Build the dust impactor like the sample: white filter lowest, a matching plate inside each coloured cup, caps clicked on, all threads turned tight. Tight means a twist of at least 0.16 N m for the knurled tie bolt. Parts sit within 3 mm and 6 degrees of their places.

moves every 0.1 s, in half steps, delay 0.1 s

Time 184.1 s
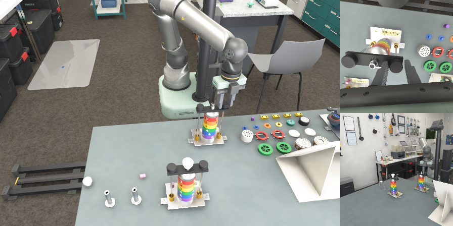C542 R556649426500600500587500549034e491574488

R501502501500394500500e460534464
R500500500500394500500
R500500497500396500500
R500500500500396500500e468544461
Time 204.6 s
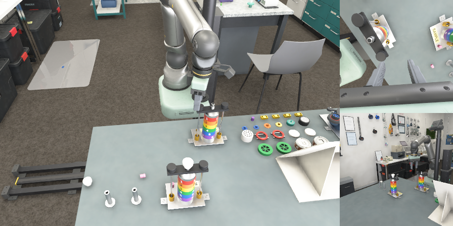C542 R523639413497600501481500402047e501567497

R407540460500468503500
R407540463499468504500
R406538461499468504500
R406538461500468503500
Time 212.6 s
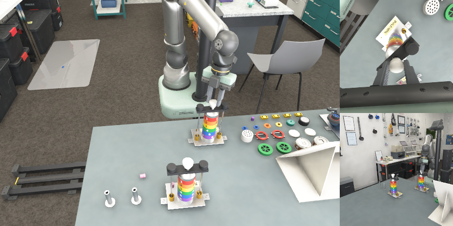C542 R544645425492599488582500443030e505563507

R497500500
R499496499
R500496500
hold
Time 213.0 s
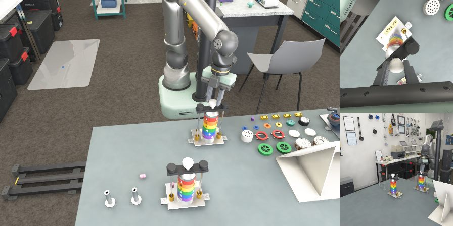C542 R544645425492599489582500443030e505563507

hold
R500498500
R500498500500500500512
hold
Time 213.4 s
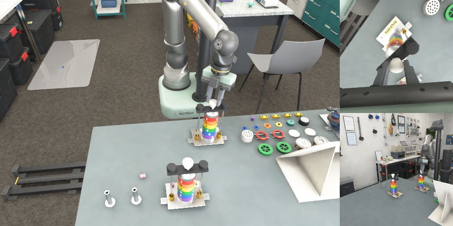C542 R544645425492599489582500443039e505563508

hold
hold
R500488500
R500466500
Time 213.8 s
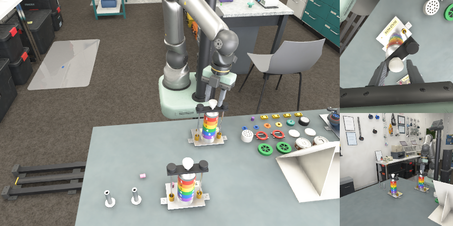C542 R544643425492599489582500443042e506563508

R493458493
R478468483
R472484477499504501492
R475496480493510505500
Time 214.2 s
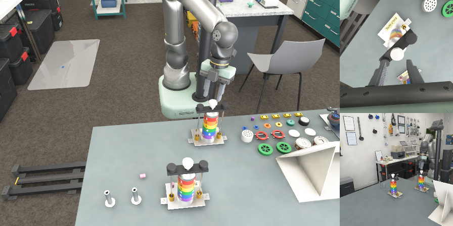C542 R540637422491599489581500442034e505563508

R478504483488512508500
R476506481489514509500
R467510473488518511500
R457514464486520512500
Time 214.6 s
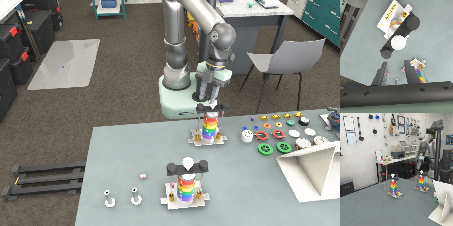C542 R534638417483597481574500433034e506563508

R448518459485522514500
R439522451484526518500
R438526450484526521500
R441528452484528521500
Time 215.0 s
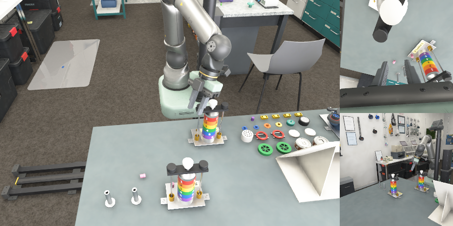C542 R521643407466591476560501420034e504566501

R442528456486528522500
R447530458487528523500
R450532460487528523500
R453532463489526525500
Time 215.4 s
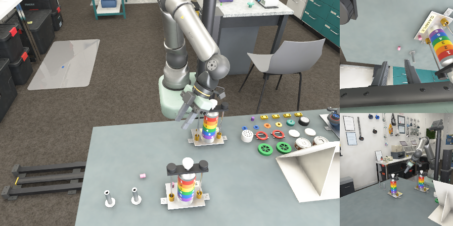C542 R509649397446581476541500409034e504571488

R457532470491524522500
R465530474494522519500
R463532475495516514500
R457544470
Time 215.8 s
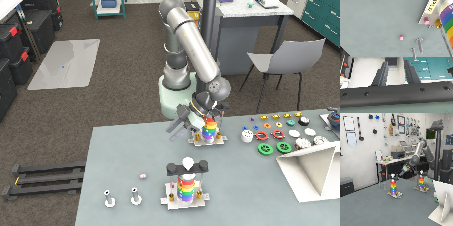C542 R500657391432571483525500403034e505579476

R450560466e475534462
R447576463e469540456
R450588466
R456592474
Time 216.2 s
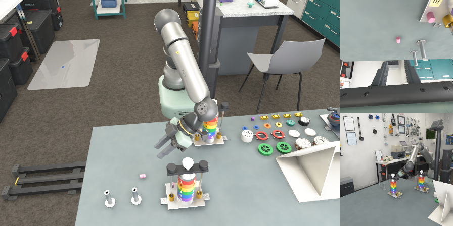C542 R489673383431571483525500403034e500588467

R469584483
R481564491
R493538496
R497516500
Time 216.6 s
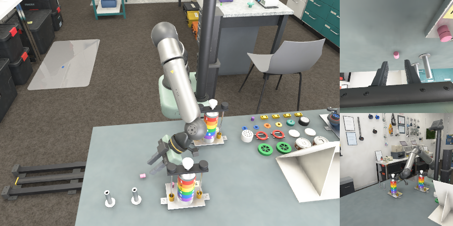C542 R484687380431571483525500403034e498595461

hold
hold
hold
R487512496500494500500
R474526493500490500500
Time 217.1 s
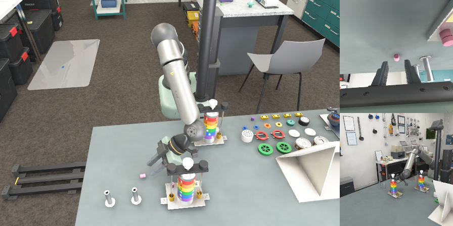C542 R483688380432571482526500403034e498595461

R470532492
R474526493
R484514497
R496504499500498500500
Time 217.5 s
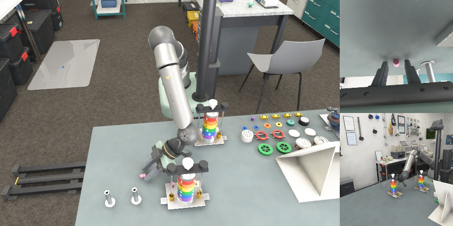C542 R477694379432571480529500404034e495597459

hold
R500500500
R500500500500500500466
hold
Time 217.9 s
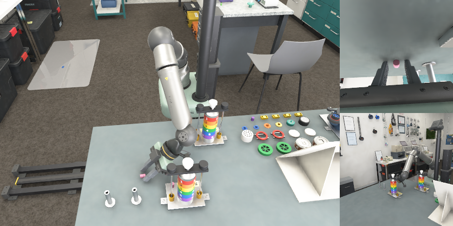C542 R477694379432571479530500405034e495597459

hold
hold
R500498500
R500484500
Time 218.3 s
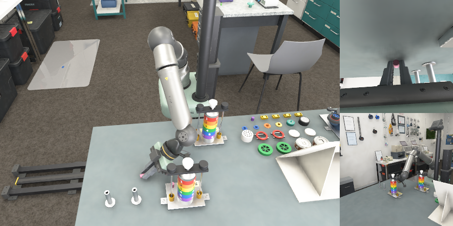C542 R477694379432571479530500405012e495597459

R500468503
R506464514
R511468526
R513480528502502491500
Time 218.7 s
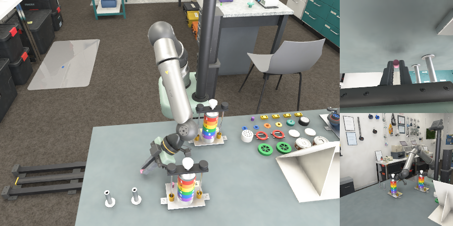C542 R479687382432571479530500405012e496592464

R510490522505504483500
R508496524507504477500e470486524
R511498529507504474500e466486526
R513496530507504477500
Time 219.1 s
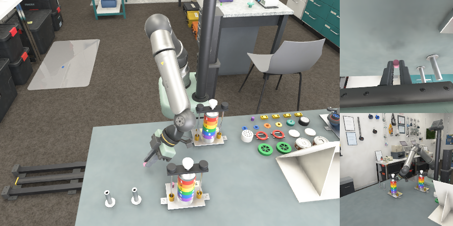C542 R481686388444581484527500404012e491588469

R514496532507502480500
R519498541506502476500
R525496552508504470500
R531496555509506465500
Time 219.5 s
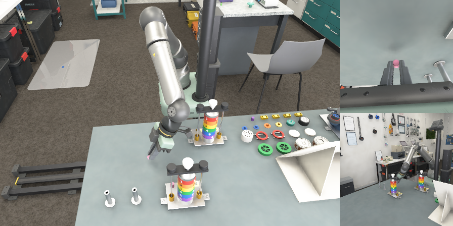C542 R485685397461591489525500403012e486583477

R533496553509506465500
R534494552509504465500
R538496550508504464500
R539496549508506464500
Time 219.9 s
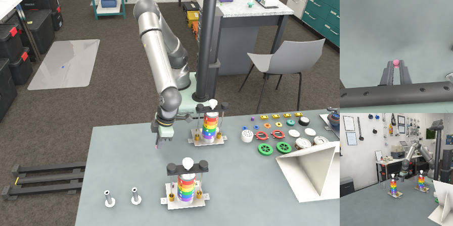C542 R493684409486599496522500402012e480579485

R541496547508506464500e458500532
R543496544508504464500
R545496543508504464500
R549496541508506464500
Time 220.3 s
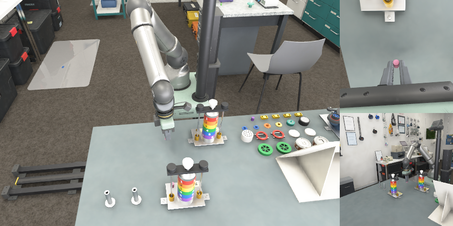C542 R503682419513599502518500402012e472579492

R549496538506506463500
R551496535506504463500
R553496534505504464500
R551496530505504467500e452528511
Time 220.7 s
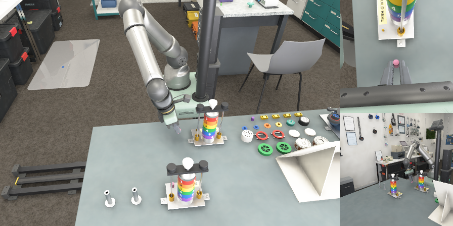C542 R515682427540592505514500401012e463582497

R544496526504504471500
R536498519503504476500
R532498515503502479500
R528500511504502474500
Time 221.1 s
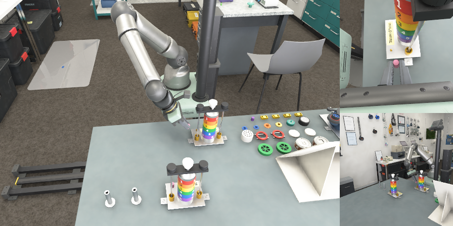C542 R523681432557582507511500401012e455588498

R526502513504504471500
R525504514502504477500
R526508513501502487500
R525516511500500494500
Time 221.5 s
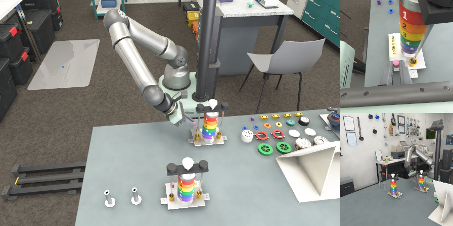C542 R529682435570571506509500400012e447596498

R522524509500500497500
R510518507
R503506503
hold
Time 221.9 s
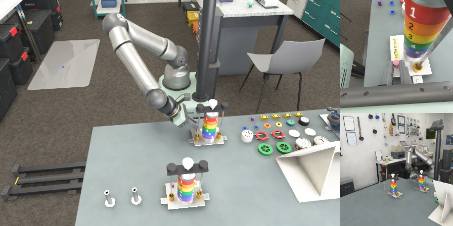C542 R532685436571571506509500400012e446597496

hold
R500512500e495510493
R500526500e492518488
R499528499e495516488
R500522500e497512489
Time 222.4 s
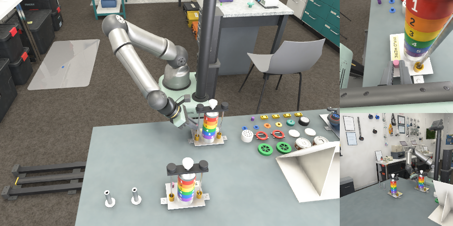C542 R532689436571570506509500400012e445600494

R500520500e498510490
R500518500e500508492
Re501504493
hold
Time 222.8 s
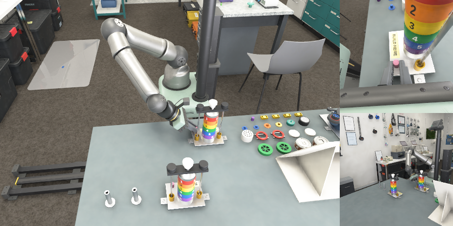C542 R532691436572569506509500400012e444602493

R500516500500500506500
hold
R500514500
R500506500
R500498500
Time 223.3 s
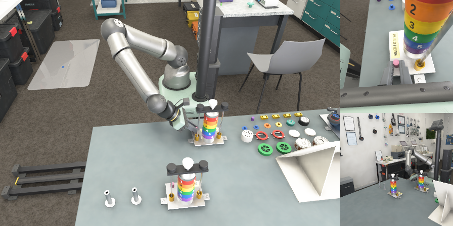C542 R532691436572569507509500400012e444602493

R500496500
hold
hold
R500500500
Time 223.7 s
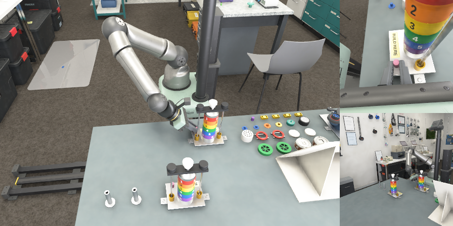C542 R532691436570571507509500400012e446600493

hold
hold
hold
R500500500500500500514
hold
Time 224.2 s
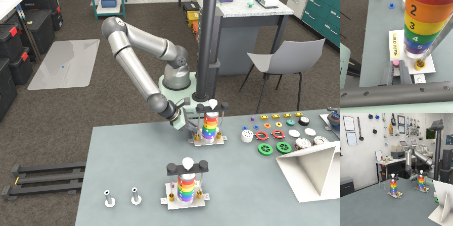C542 R532691436570571507509500400017e445600493

hold
hold
R494494500
R480476498
R464460498
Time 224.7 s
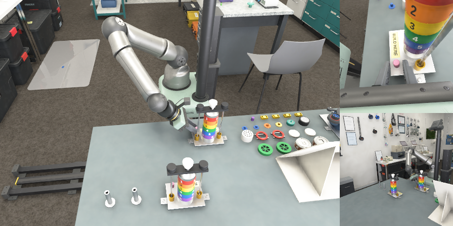C542 R531689436570571507509500400026e445599495

R457450497
R453440495500500500534
R447426493e498478550
R449422494e500480545
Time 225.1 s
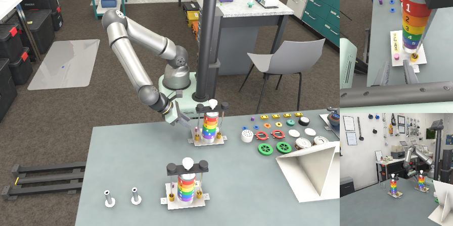C542 R521677435570571506509500400058e445594506

R460438496
R474460499
hold
hold
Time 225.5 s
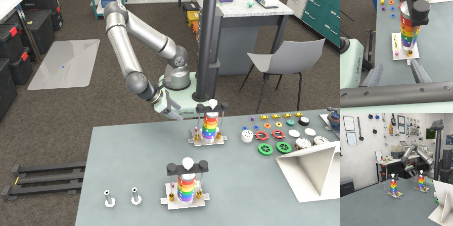C542 R513665434570571506509500400060e446591511

R500500500
R500500500
hold
hold
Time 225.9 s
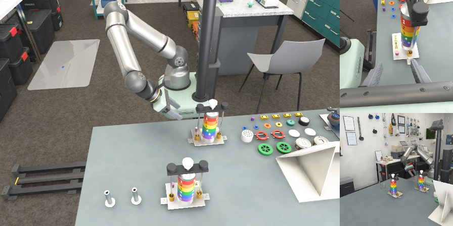C542 R513665434570571506509500400060e446591511

R500500500
hold
hold
hold
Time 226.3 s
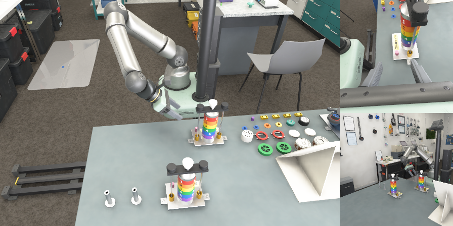C542 R513665434570571506509500400060e446591511

done
